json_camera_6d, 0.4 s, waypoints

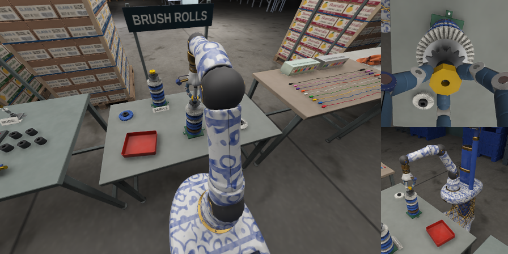R 25 -160 689, 0 64 77, 3 -77 64, 32, tips 0 -23 146, 21 13 146, -21 11 146. Base. Head -17 50. Camera 724, 0 -64 -77
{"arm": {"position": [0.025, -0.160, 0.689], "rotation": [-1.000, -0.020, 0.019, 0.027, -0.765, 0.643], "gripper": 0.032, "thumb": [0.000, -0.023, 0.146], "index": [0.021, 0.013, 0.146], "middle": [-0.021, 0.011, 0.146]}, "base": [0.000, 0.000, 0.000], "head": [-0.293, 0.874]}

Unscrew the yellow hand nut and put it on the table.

{"arm": {"position": [0.024, -0.161, 0.688], "rotation": [-0.649, 0.584, -0.488, -0.760, -0.501, 0.414], "gripper": 0.017, "thumb": [0.000, -0.007, 0.139], "index": [0.003, -0.001, 0.136], "middle": [-0.001, 0.003, 0.136]}, "base": [0.000, 0.000, 0.000], "head": [-0.291, 0.873]}
